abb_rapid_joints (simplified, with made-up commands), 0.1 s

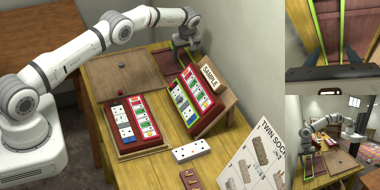R joints -25 76 38 17 60 107, 739 380 34, 0 27 -96, -100 0 0, 70. Torso joints 537. Base. Camera 177 -1162 1225, 18 74 -65, 96 -28 -6
MoveAbsJ [-25.1,76.0,38.3,16.7,60.0,107.3], v10, fine, tool0;
g_MoveTo 70.0;
Set_torso [536.7];
Set_base [0.0,0.0,0.0];

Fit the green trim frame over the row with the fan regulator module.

MoveAbsJ [-25.1,76.0,39.2,17.2,58.8,106.7], v40, fine, tool0;
g_MoveTo 63.0;
Set_base [0.1,0.0,0.0];
